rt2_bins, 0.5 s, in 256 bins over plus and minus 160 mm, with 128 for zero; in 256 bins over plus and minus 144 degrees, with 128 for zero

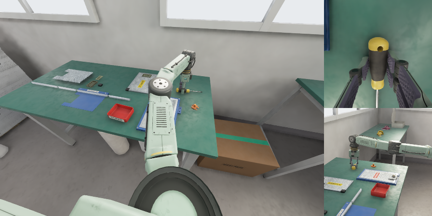R 920 20 21, 0 0 -100, 98 19 0, 32. Base. Head 13 47. Camera 234 18 530, 67 16 -73, 23 -97 0

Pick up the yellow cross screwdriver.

0 128 130 157 128 128 128 255 128 128 128 128 128
